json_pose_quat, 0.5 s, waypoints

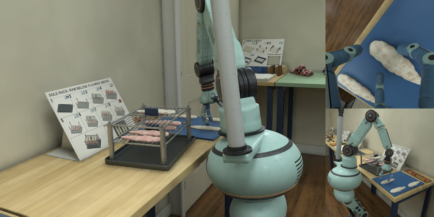R 178 -304 55, -17 -2 -98, 97 17 -18, 68, tips 0 -42 144, 36 21 144, -36 21 144. Base. Camera -391 1195 495, 48 -85 -23, -88 -48 -4
{"arm": {"position": [0.178, -0.304, 0.055], "rotation": [0.060, -0.640, -0.764, 0.064], "gripper": 0.068, "thumb": [0.000, -0.042, 0.144], "index": [0.036, 0.021, 0.144], "middle": [-0.036, 0.021, 0.144]}, "base": [0.000, 0.000, 0.000]}

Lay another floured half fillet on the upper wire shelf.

{"arm": {"position": [0.177, -0.307, 0.034], "rotation": [0.060, -0.640, -0.764, 0.065], "index": [0.037, 0.022, 0.144]}}
